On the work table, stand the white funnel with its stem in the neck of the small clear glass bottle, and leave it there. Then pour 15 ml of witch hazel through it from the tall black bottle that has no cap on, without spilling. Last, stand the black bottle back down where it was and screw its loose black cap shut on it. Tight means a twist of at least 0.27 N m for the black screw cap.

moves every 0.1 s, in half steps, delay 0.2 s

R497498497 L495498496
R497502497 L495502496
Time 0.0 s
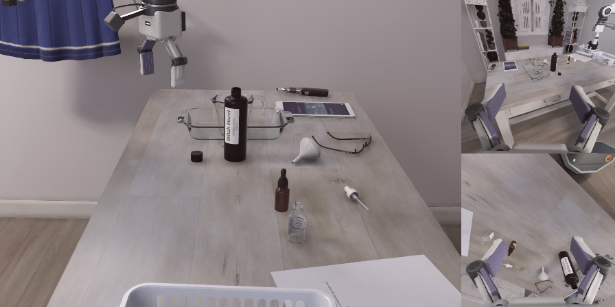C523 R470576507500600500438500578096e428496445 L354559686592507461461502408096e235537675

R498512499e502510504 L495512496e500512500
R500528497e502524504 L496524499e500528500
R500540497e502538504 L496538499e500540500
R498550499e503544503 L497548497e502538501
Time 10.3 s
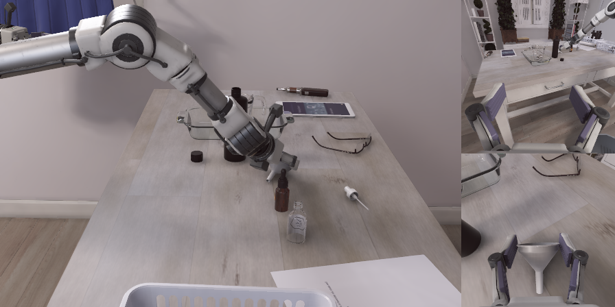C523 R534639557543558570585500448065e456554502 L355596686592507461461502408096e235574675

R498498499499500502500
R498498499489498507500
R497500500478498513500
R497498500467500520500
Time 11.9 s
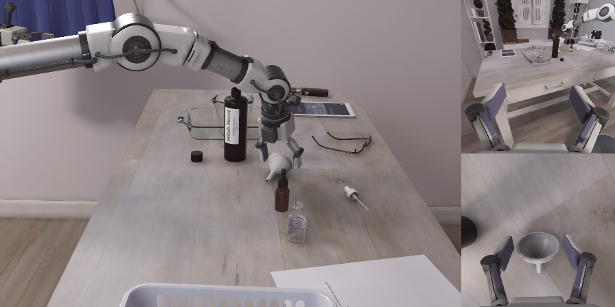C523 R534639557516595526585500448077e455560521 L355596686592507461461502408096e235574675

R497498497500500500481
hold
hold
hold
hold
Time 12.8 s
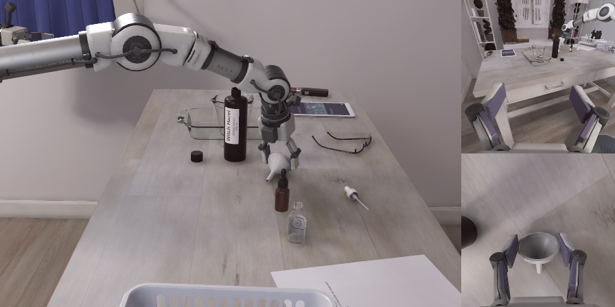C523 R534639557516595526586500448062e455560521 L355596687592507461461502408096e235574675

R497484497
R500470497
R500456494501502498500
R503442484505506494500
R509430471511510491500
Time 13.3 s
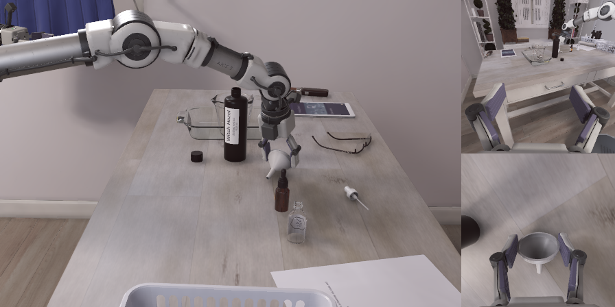C523 R534637557515595526586500448062e454558520 L355596687592507461461502408096e235574675

R513424451520516486500
R518420436528522479500
R518418423536528473500
R515420418539532470500
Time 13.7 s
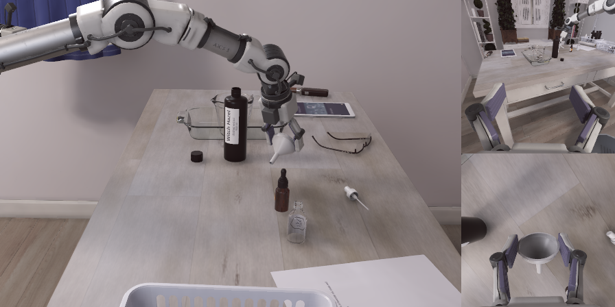C523 R536625553522593530583499444062e453546512 L355596687592507461461502408096e235574675

R512424415541536467500
R511430417541538467500
R505450436531530476500
R501470456521522484500
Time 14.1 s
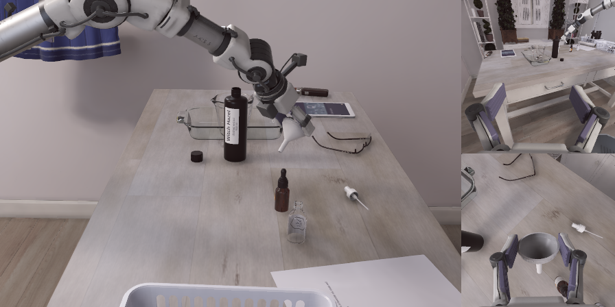C523 R540609538546576545569501428062e447532484 L355596686592507461461502408096e235574675

R501480472515516489500
R499480473515516489500
R499478467515516489500
R497480461515518489500
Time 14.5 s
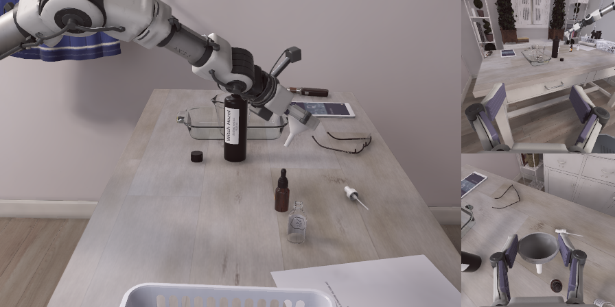C523 R541600526566558548555507416062e442533468 L354595686592507461461502408096e235574675

R494476439520532483500
R492472417528546477500
R490480404526554472500
R488492400519558472500
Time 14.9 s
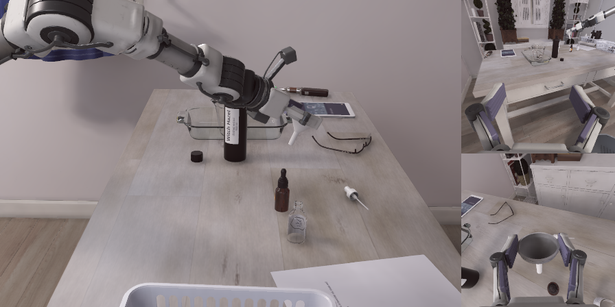C523 R542596517579544543541514410062e439537456 L355596686592507461461502408096e235573675

R485506398504560474500
R481516399488558477500
R479524411476552482500
R477528425469546484500
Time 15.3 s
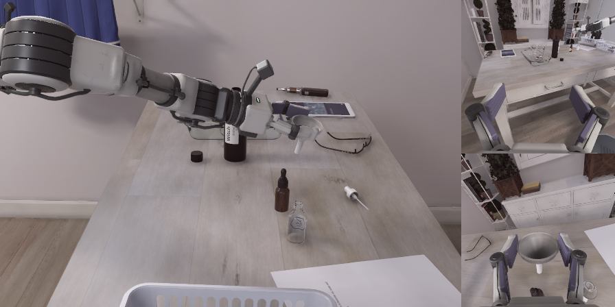C523 R539595498596524512507521403062e434550442 L354595686592507461461502408096e235574675

R482530448472532487500
R486530467479520490500
R493524484488510495500
R497516495496504499500
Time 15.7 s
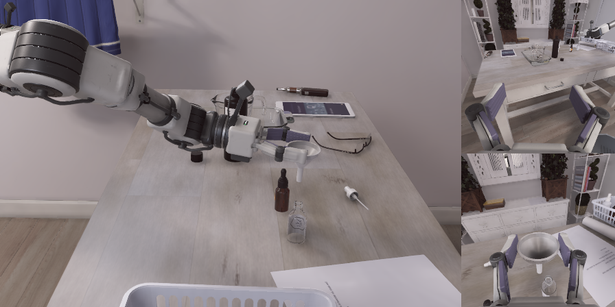C523 R535601482597511479478504402062e438551446 L354595686592507461461502408096e235573675

R498508499
hold
hold
hold
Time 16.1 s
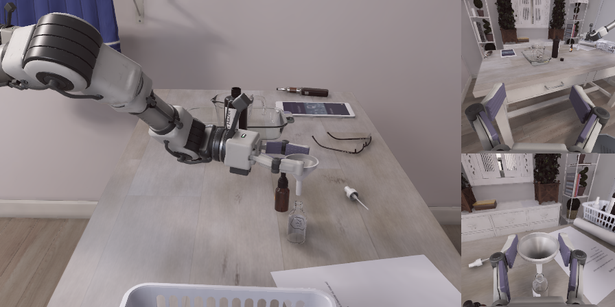C523 R535605480596508474474500404062e441550451 L355595686592507461461502408096e235574675

hold
R497498500
R499498502
hold
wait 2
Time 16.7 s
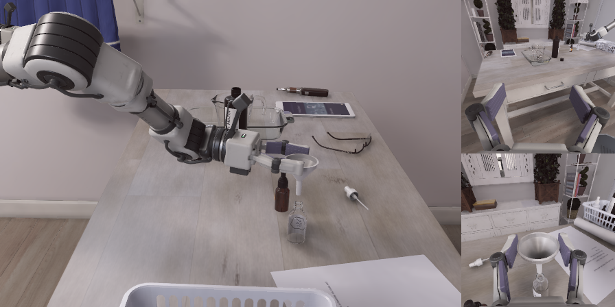C523 R535605481596508474474500403062e441550451 L354595686592507461461502408096e235574675

R497500497
R497504497
R497510497
R498514496498500499500
R498518496
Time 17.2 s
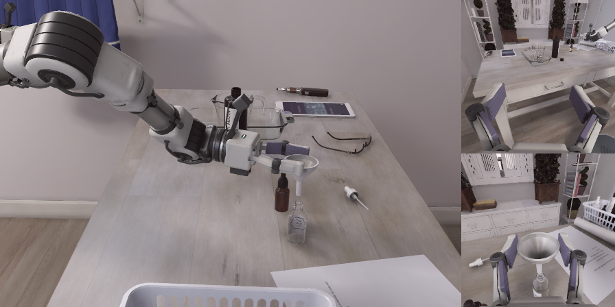C523 R535606481596508474474500403062e441550452 L354595686592507461461502408096e235574675

R498518499
R497520500
R497522500
R497526497
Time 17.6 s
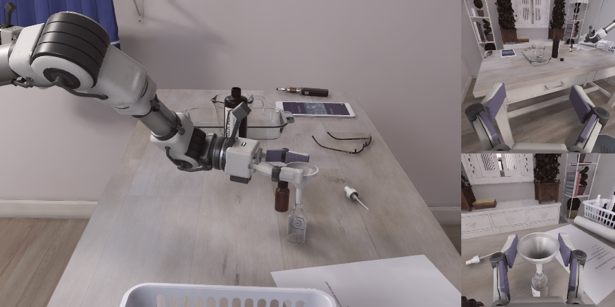C523 R535610480596507474474500403062e443551454 L355595686592507461461502408096e235574675

R498526499
R498520499
R498514499
hold
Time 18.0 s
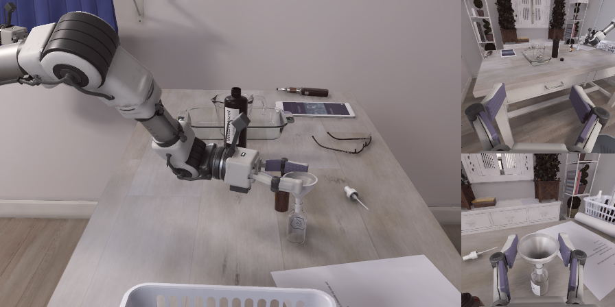C523 R535615480596507474474500403062e445551458 L355595686592507461461502408096e235574675

R496500499
hold
hold
hold
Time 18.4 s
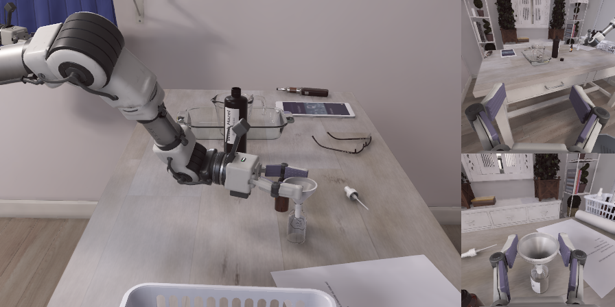C523 R535617480596507474474500403062e446552460 L355595686592507461461502408096e235574675

R498498499500500500519
hold
hold
hold
R494496500
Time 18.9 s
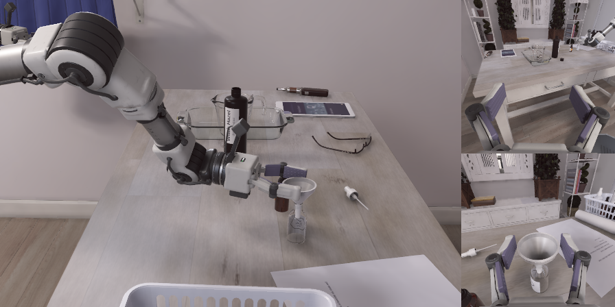C523 R535617480596507474474500403079e446552460 L355595686592507461461502408096e235574675

R487492502
R474488506
R459484515
R448482530500496503503
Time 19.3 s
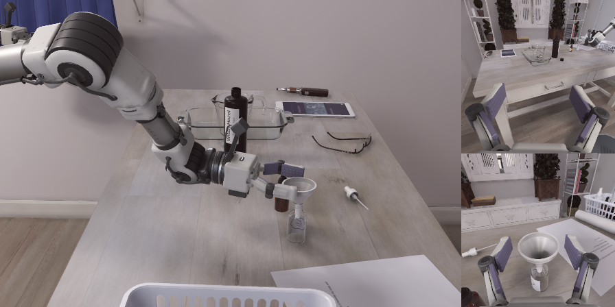C523 R534617481596508474474499403081e446552459 L355595686592507461461502408096e235574675

R444482547499492507500
R443486564500490513500
R447492581500486516500
R452498593498482517500
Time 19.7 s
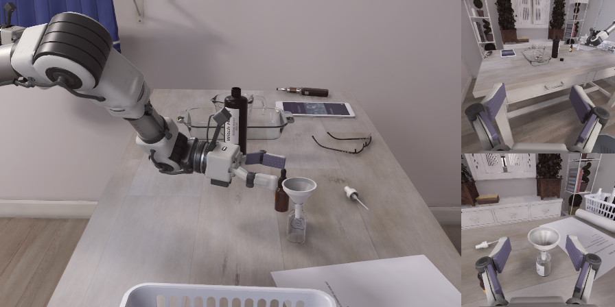C523 R524614487597510476476499403084e443550454 L354595686592507461461502408096e235574675

R454502600500480518500
R453502602499480520500
R451502600499480520500
R452500599499480520500
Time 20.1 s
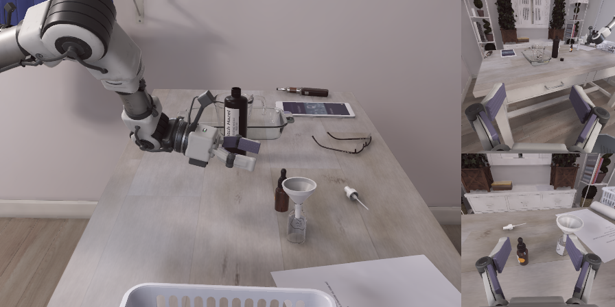C523 R514613505597521487488496401084e445540465 L354595686592507461461502408096e235574675

R454500600502478520500
R454500600502478520500
R452502599500478518500
R452502599499478520500
